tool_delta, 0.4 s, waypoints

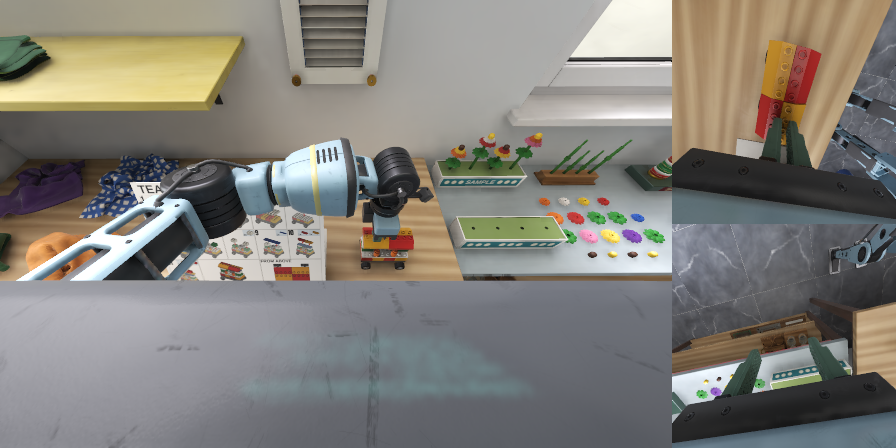R 597 382 87, 0 100 0, -100 0 1, 66. L 103 488 285, 1 100 0, -1 1 -100, 9. Base. Head 0 57. Camera 625, 0 84 55, 100 0 0

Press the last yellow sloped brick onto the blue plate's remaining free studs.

R500500500 L500500500500500500515 B500500500 E500499
